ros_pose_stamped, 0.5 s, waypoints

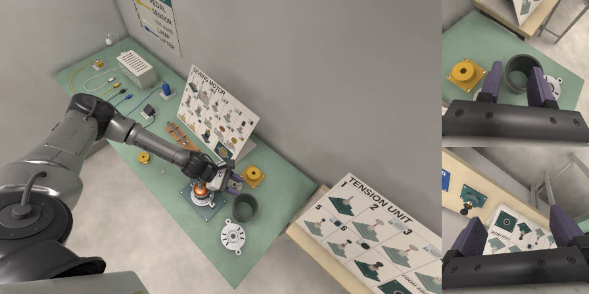R 326 -512 1108, 18 1 -98, -71 69 -13, 94. L 411 171 1020, 40 -77 -49, -89 -46 0, 39. Base. Head 45 61. Camera 206 46 1731, 34 34 -88, 71 -71 0
right_pose: {position: {x: 0.3258, y: -0.5116, z: 1.1081}, orientation: {x: -0.394, y: 0.915, z: -0.033, w: 0.085}}
right_gripper: {position: 0.0940}
left_pose: {position: {x: 0.4113, y: 0.1708, z: 1.0199}, orientation: {x: 0.737, y: -0.451, z: 0.431, w: 0.260}}
left_gripper: {position: 0.0391}
base: {forward: 0.0000, left: 0.0000, turn_left: 0.000}
head: {pan: 0.787, tilt: 1.066}

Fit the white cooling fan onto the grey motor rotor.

right_pose: {position: {x: 0.3260, y: -0.5118, z: 1.1083}, orientation: {x: -0.394, y: 0.915, z: -0.033, w: 0.085}}
left_pose: {position: {x: 0.4611, y: 0.2115, z: 0.8925}, orientation: {x: 0.710, y: -0.541, z: 0.360, w: 0.272}}
base: {forward: 0.0000, left: -0.0003, turn_left: 0.000}
